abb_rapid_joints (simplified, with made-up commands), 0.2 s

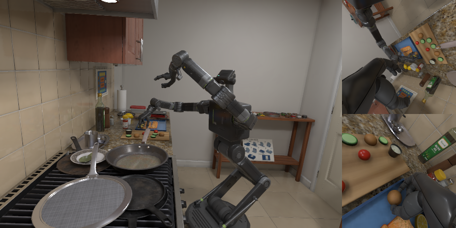R joints 68 66 -53 99 68 -68 21, 544 -362 932, 1 0 -100, 99 15 0, 21, tips 15 22 124, 15 71 125, 7 45 63, -10 43 56, -22 41 51. L joints 125 20 -74 55 133 -83 -133, 548 1 1325, 66 -63 -40, 74 46 49, 66, tips 15 -6 124, 24 -88 125, 6 -87 126, -10 -40 66, -22 -39 60. Torso joints 244. Base. Camera 959 1204 1417, -37 -90 -22, -93 37 6
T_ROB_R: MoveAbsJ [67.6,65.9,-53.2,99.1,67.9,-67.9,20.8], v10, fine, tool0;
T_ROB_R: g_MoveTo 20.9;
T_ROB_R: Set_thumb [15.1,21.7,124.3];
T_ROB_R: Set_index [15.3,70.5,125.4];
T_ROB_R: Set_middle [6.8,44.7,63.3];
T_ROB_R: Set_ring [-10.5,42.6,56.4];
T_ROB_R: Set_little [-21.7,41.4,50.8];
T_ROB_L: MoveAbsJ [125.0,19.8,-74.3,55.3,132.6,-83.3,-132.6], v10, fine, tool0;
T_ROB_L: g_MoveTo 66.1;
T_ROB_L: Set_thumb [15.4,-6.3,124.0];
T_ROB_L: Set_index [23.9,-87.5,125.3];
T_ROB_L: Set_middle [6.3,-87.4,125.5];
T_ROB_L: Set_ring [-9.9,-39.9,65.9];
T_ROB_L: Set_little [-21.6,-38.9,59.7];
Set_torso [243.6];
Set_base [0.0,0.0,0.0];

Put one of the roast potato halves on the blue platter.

T_ROB_R: MoveAbsJ [67.7,65.7,-53.2,98.8,68.3,-68.2,20.8], v10, fine, tool0;
T_ROB_R: g_MoveTo 21.1;
T_ROB_R: Set_thumb [14.6,21.1,124.3];
T_ROB_R: Set_index [15.4,71.5,125.5];
T_ROB_R: Set_middle [6.8,44.7,63.6];
T_ROB_R: Set_ring [-10.2,42.8,56.7];
T_ROB_R: Set_little [-21.0,41.4,51.4];
T_ROB_L: MoveAbsJ [125.0,19.7,-74.3,55.2,132.6,-83.4,-132.6], v10, fine, tool0;
T_ROB_L: g_MoveTo 66.7;
T_ROB_L: Set_middle [6.3,-87.6,125.6];
T_ROB_L: Set_little [-21.4,-38.9,59.7];
Set_base [-0.3,-0.2,0.0];
